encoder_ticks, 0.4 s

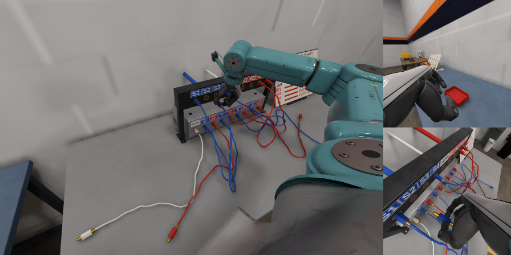R joints 71 84 -64 103 74 -89 129, 432 -497 1076, 34 38 -86, -21 -86 -46, 4, tips 18 33 107, 21 59 108, 7 45 62. L joints -32 38 38 134 22 -50 79, 394 475 1063, 67 -21 -71, -52 -81 -25, 17, tips 17 -25 106, 17 -70 107, 6 -44 74. Torso joints 385. Base. Head -42 42. Camera 106 -56 1448, 55 -50 -67, -67 -74 0
2858,3006,1316,3224,2892,1030,3521,4,18,33,107,21,59,108,7,45,62,1681,2485,2480,3575,2301,1478,2945,17,17,-25,106,17,-70,107,6,-44,74,385,0,0,2048,1572,2527

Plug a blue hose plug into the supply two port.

2841,2943,1307,3121,2864,1061,3486,0,20,48,98,21,44,98,7,45,62,1681,2484,2480,3576,2301,1478,2945,17,17,-25,106,17,-70,108,6,-43,74,385,0,0,2048,1573,2527
